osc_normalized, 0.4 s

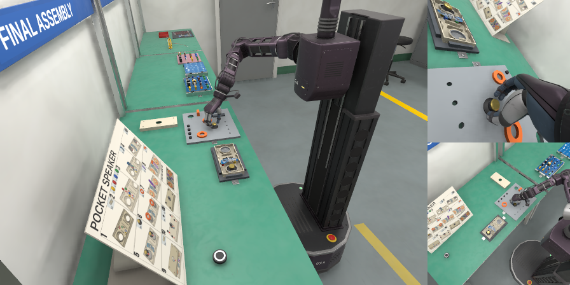R 462 -121 22, -1 0 -100, 85 52 -1, 32, tips 13 17 104, 19 61 105, 6 62 105, -8 34 55, -18 33 50. Base. Camera 590 924 624, -10 -82 -56, -99 15 -5

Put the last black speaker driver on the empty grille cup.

[-0.001, -0.001, -0.003, 0.000, 0.000, 0.000, 0.41, 0.001, 0.024, 0.000, 0.000, -0.025, 0.000, 0.000, -0.030, 0.000, 0.000, 0.000, 0.000, 0.000, 0.000, 0.000, 0.000, 0.000, 0.000]
